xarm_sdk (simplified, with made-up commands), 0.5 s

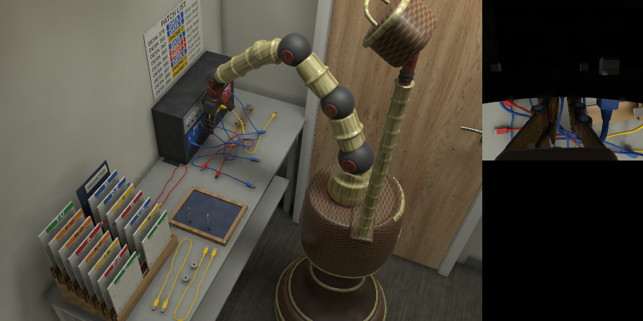R 648 -242 915, 16 -4 -99, -18 -98 1, 13. Camera 165 1292 2308, 15 -69 -71, -98 -22 0
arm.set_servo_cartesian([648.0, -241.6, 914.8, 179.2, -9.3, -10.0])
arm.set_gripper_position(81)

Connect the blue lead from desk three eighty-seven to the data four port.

arm.set_servo_cartesian([653.4, -243.1, 916.7, 179.2, -9.7, -10.0])
arm.set_gripper_position(0)
